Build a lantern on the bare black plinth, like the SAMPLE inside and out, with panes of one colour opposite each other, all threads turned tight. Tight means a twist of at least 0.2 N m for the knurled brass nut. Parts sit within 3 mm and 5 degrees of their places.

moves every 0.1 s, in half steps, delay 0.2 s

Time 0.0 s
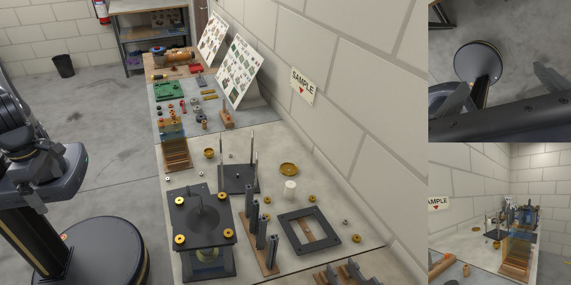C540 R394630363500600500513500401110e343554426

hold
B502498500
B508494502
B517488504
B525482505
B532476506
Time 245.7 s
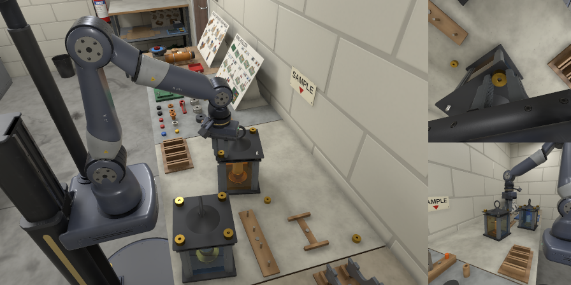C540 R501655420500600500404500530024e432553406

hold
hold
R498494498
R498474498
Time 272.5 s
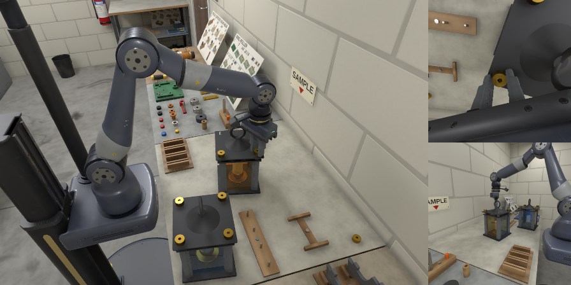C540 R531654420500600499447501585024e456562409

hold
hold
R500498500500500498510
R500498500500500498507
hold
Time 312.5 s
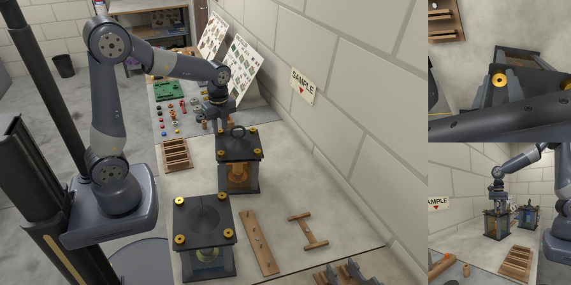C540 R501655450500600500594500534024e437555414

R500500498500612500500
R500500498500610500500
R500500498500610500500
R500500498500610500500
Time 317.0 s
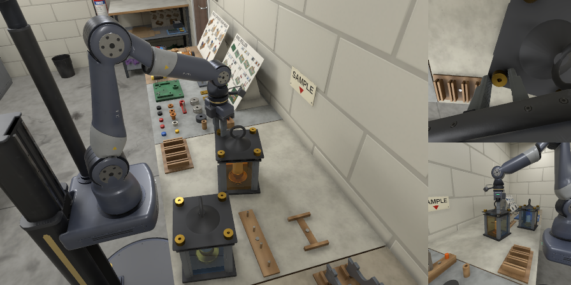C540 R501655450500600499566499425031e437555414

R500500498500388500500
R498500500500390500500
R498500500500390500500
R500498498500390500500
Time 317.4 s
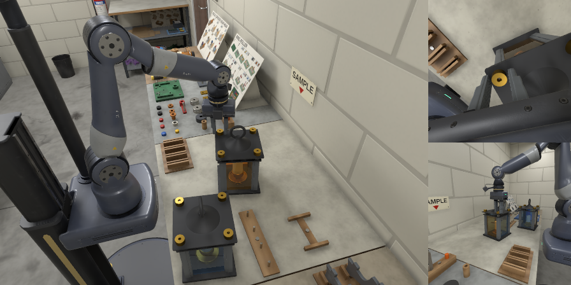C540 R501655450500600499600500499031e437555414

R500498498500388500500
R500500498500388500500
R498500498500390500500
R498498498500392500500
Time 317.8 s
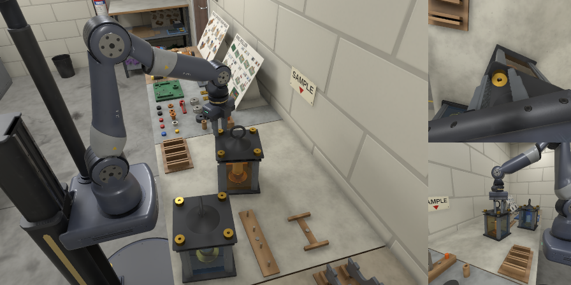C540 R501655450500600499568500573031e437555414

R500498498500390500500
R500500500500416500500
R500500498500458500500
hold
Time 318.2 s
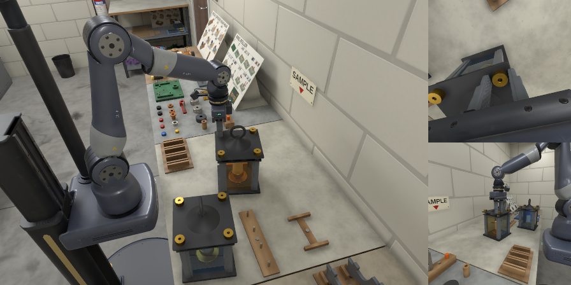C540 R501655450500600499492501600031e437555414

R498498498
hold
hold
R500500498500500500469
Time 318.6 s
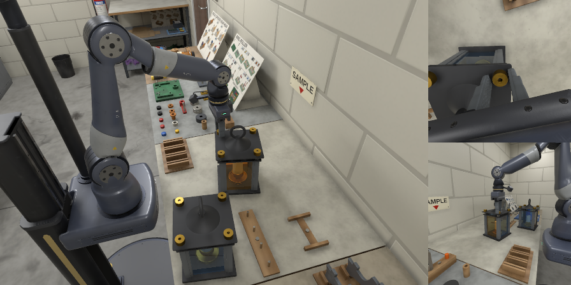C540 R501655450500600499473501596031e437555415

hold
hold
hold
R500498498500508500500
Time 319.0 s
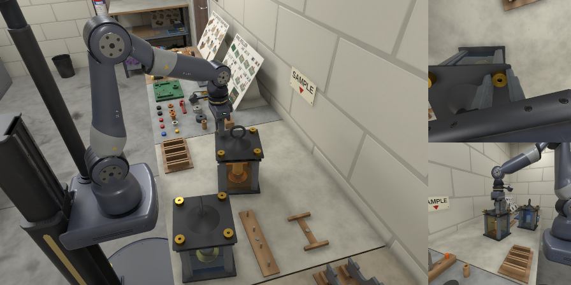C540 R501655450500600499473501596024e437555415

R500498498500548500500
R500498498500588500500
R500498498500608500500
R500498498500610500500
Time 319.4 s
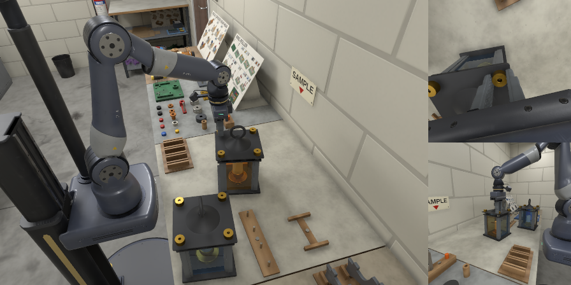C540 R501655450500600499497501600024e437555415

R500498498500608500500
R500498498500610498500
R500500498500612498500
R500500498500610500500
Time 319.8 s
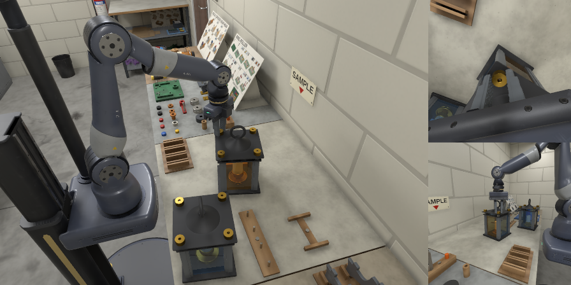C540 R501655450500600499572501570024e437555415

R500498498500608500500
R500498498500610500500
R500498498500612500500
R500498498500608500500
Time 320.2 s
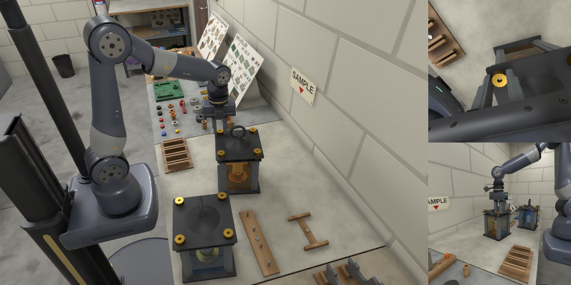C540 R501655450500600499600500493024e437555415

R498500498500608500500
R498500498500612500500
R498498498500612500500
R498498498500610500500
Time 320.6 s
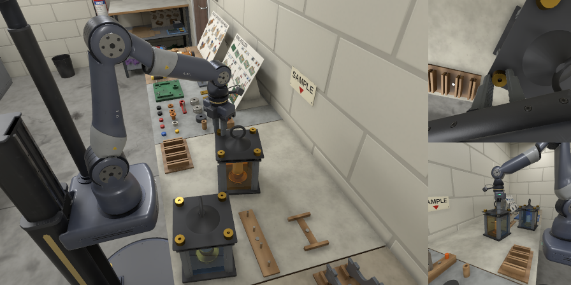C540 R501655450500600499563500422024e437555415

R498498498500610500500
R498498498500610500500
R498500498500612500500
R498500498500610500500
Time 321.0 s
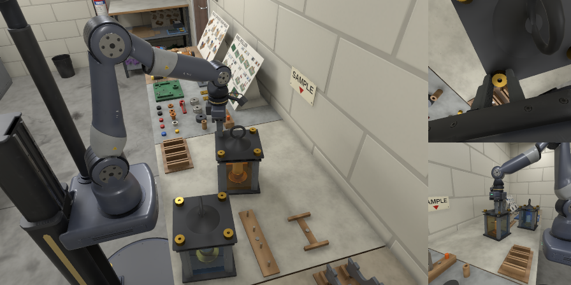C540 R501655450500600500484500401024e437555415

R498498498500610500500
R498498498500610500500
R498498498500610500500
R500498498500610500500
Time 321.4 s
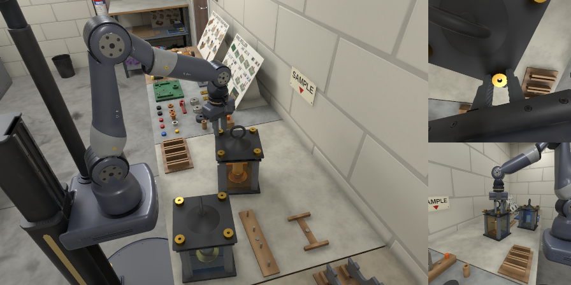C540 R501655450500600500416500446024e437555414

R500500498500612500500
R500500498500608500500
R500500498500612500500
R500498498500602500500
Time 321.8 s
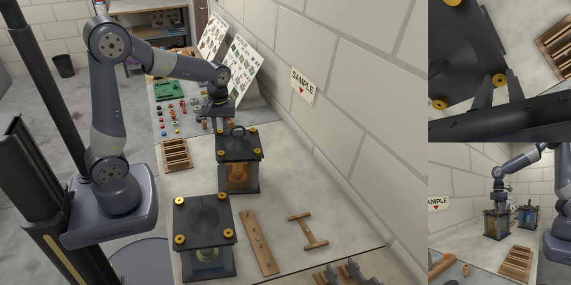C540 R501655450500600500403500526024e437555414

R500498498500564500500
R500498498500524500500
hold
hold
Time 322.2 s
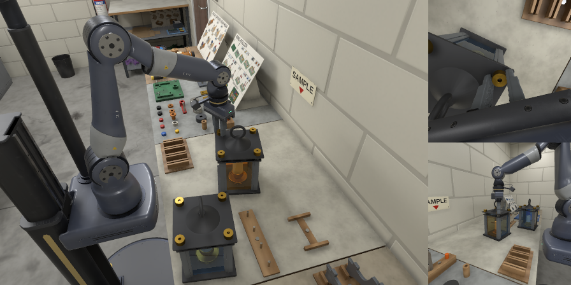C540 R501655450500600500434501575024e437555414

R500498498500498500510
R500498498500498500507
hold
hold
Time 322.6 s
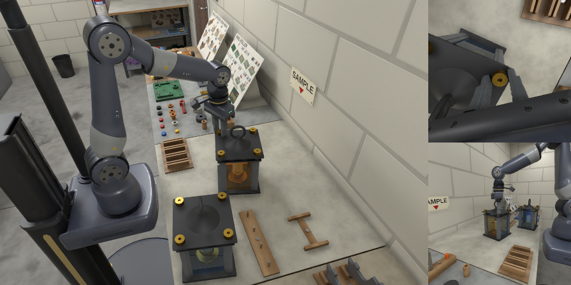C540 R501655450500600500434501575034e437555414

R498500500500494500500
R498500500500454500500
R498500498500412500500
R500500498500396500500
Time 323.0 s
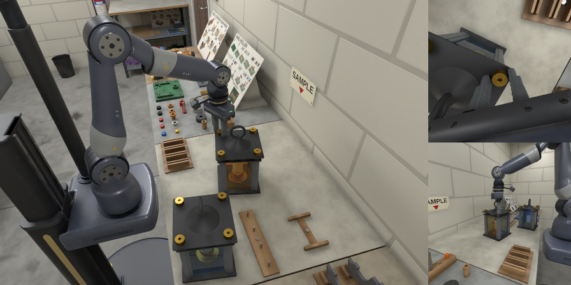C540 R501655450500600500429501571031e437555414

R500498498500392500500
R500498498500390500500
R500498498500388500500
R498500498500392500500
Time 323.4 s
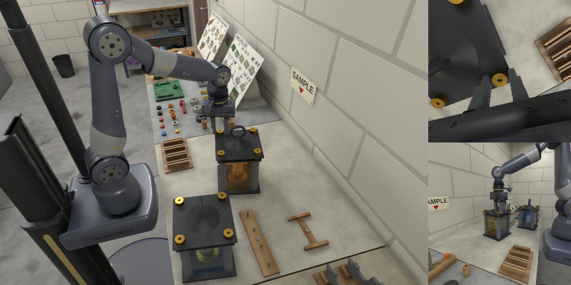C540 R501655450500600499400500500031e437555415

R498500498500390500500
R500500498500390500500
R500498500500392500500
R500498500500390500500
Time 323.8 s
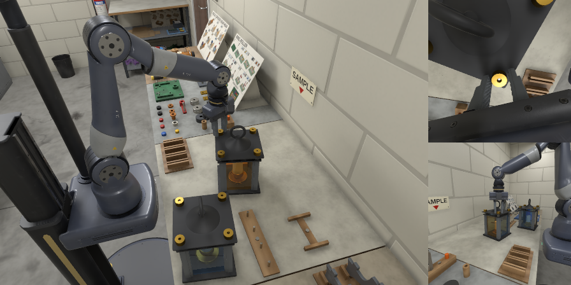C540 R501655450500600500432500426031e437555414

R498500498500390500500
R498500498500390500500
R500498498500392500500
R500498498500392500500
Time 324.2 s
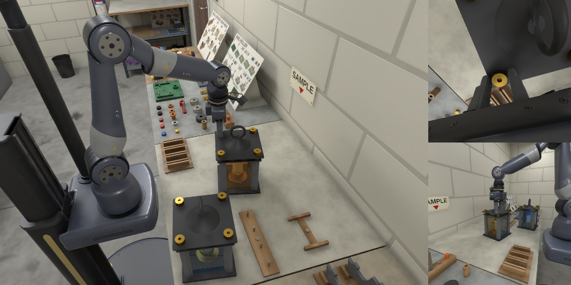C540 R501655450500600500510500400031e437555414

R500500498500392500500
R498500498500392500500
R498500498500390500500
R500498498498390500500
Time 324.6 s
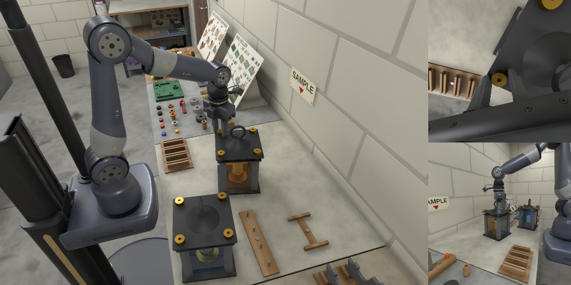C540 R501655450500600500579500439031e437555414

R500498500500392500500
R498500500500392500500
R498500498500392500500
R500498498500388500500
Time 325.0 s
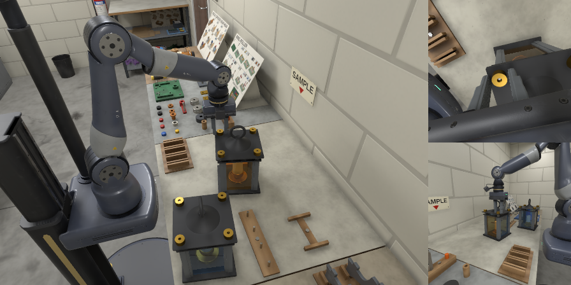C540 R501655450500600500599500517031e437555415

R500498498500392500500
R500500498500392500500
R498500498500396500500
R500498498500436500500
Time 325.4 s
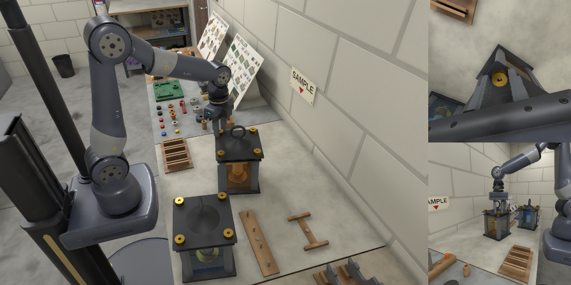C540 R501655450500600499554501584031e437555415

R500498500502476500500
hold
R498500498
R498500498500502500469
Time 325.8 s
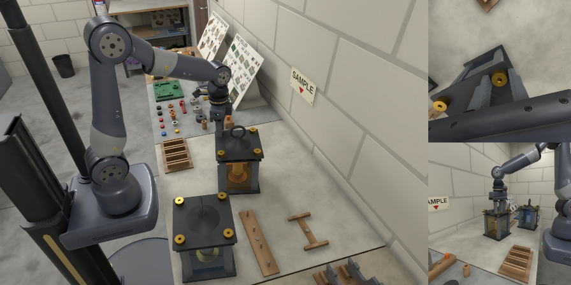C540 R501655450500600500517500598031e437555415

hold
hold
hold
R500498498500508500500
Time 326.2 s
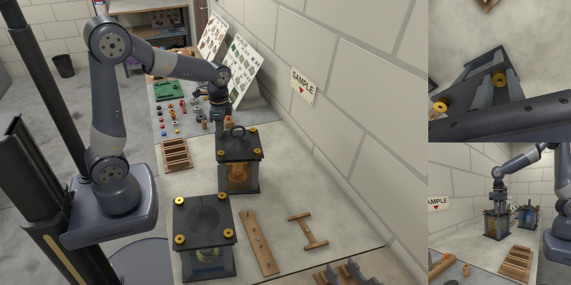C540 R501655450500600500518500598024e437555415

R500498498500548500500
R500498498500592500500
R500498498500612500500
R500498498498618500500
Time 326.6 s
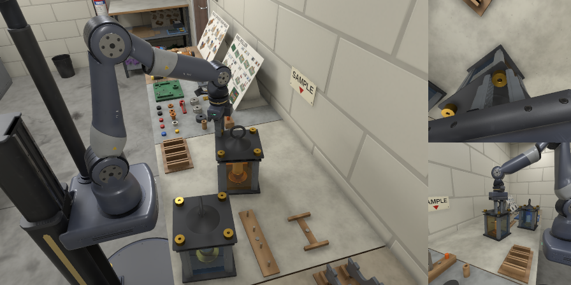C540 R501655450500600500542500591024e437555415

R500498498498620500500
R500498498500620500500
R500498498500616500500
R500498498500618500500
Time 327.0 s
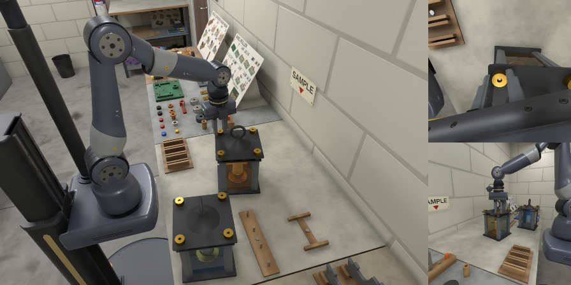C540 R501655450500600499597500525024e437555415

R500498498500618500500
R500498498500618500500
R500498498500616500500
R498498498500620500500
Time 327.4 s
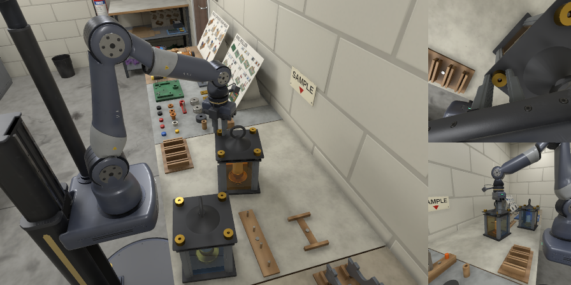C540 R501655450500600500581500442024e437555415

R498498498500616500500
R498498498500618500500
R498498498500618500500
R498498498500616500500
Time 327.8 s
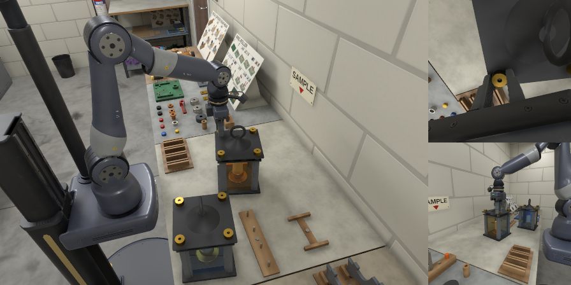C540 R501655450500600500505500400024e437555415

R500498498500618500500
R500498498500616500500
R500498498500600500500
R498498498500582500500
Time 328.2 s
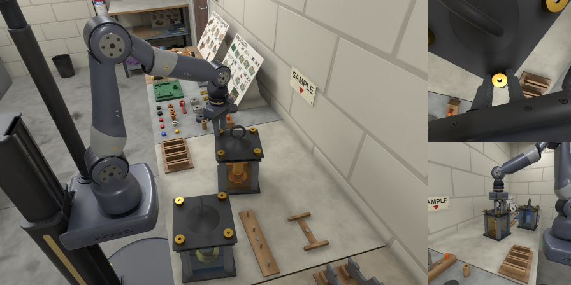C540 R501655450500600500426500432024e437555415

R498500498500562500500
R498500500500544500500
R500500500500534500500
R500500498500528500500
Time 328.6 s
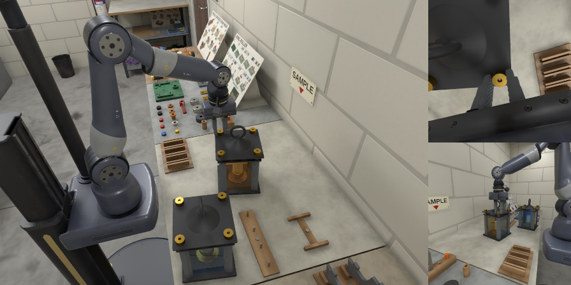C540 R501655450500600500402500481024e437555414

R500500498500518500500
hold
hold
R500500498500502500516
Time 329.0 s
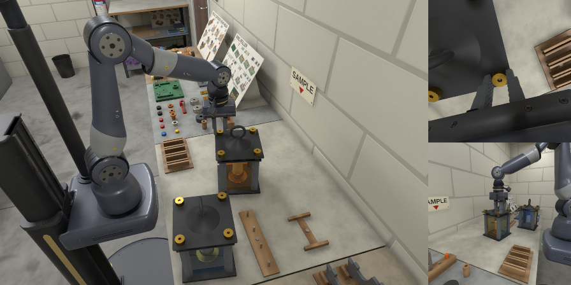C540 R501655450500600499400500497024e437555415

hold
hold
hold
R498494498
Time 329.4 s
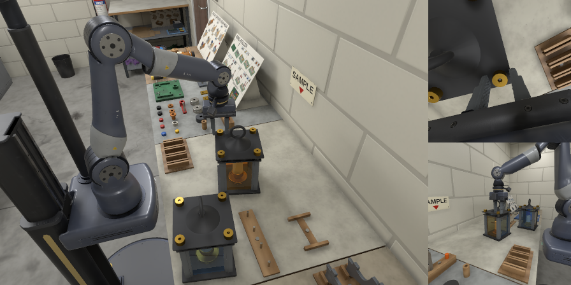C540 R501655450500600499400500498039e437555415

R498470498
R498444500
R496426498
R492414497
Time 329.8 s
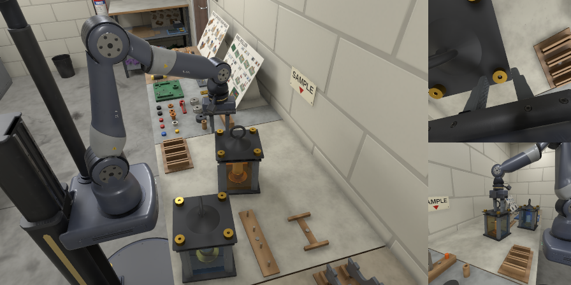C540 R501651450500600499400500498040e436555414

R474410492
R453412487
R427420479
R413430476
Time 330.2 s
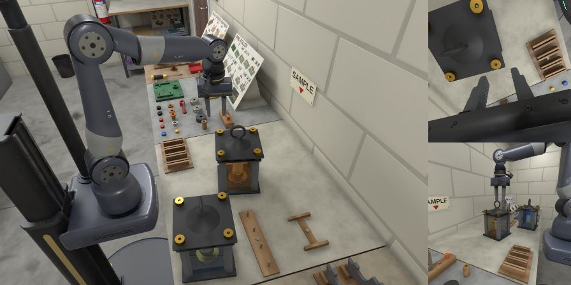C540 R497632449500600499400500498040e428553410

R423448481
R449468486
R476486492
R494494498
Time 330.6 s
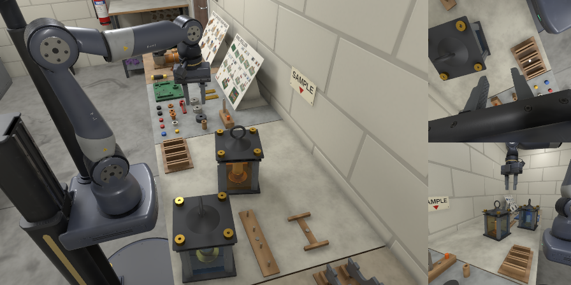C540 R481619444501600500400501498040e412552400

hold
hold
hold
R500500498
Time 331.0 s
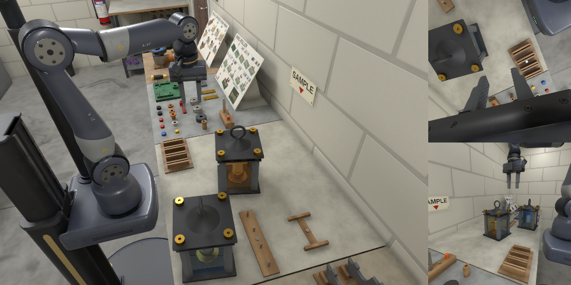C540 R479618444500600499400500498040e409552399

hold
hold
hold
hold
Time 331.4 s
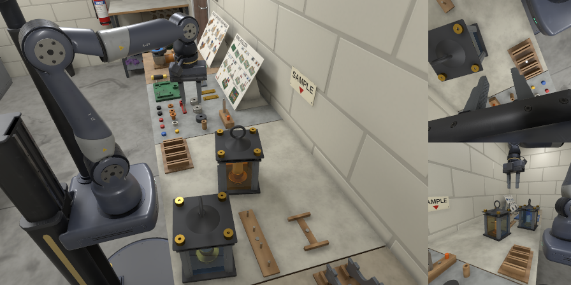C540 R479618444500600499400500498040e410552399

hold
hold
hold
hold
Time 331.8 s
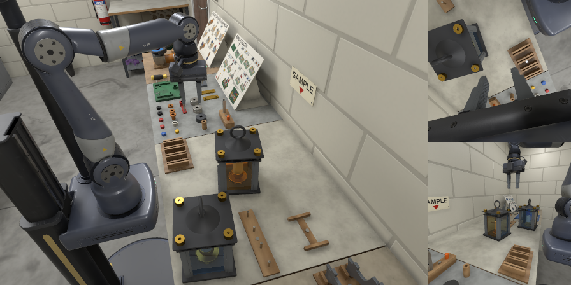C540 R479618444500600499400500498040e410552399

done
